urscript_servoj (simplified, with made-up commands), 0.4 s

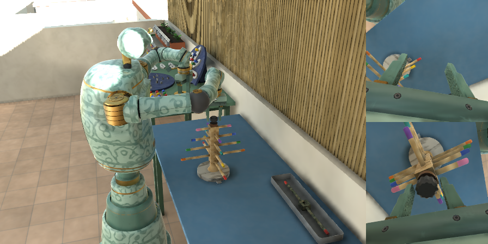R joints 99 -3 -90 78 130 -112 22, 440 79 317, -1 -2 -100, -100 -9 1, 48. L joints 93 83 -73 142 144 -123 74, 287 317 353, 0 0 -100, 49 87 0, 70. Torso joints 365. Base. Camera 376 -1483 1058, -5 90 -44, 100 4 -3
right: servoj([1.7223, -0.0530, -1.5693, 1.3536, 2.2659, -1.9574, 0.3864])
right: rq_move(145)
left: servoj([1.6209, 1.4505, -1.2676, 2.4847, 2.5158, -2.1494, 1.2887])
left: rq_move(92)
set_torso([0.365])
set_base([0.000, 0.000, 0.0000])

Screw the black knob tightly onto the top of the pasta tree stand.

right: servoj([1.6080, -0.0625, -1.4231, 1.3578, 2.2217, -2.1458, -0.3791])
set_base([0.000, 0.000, 0.0001])
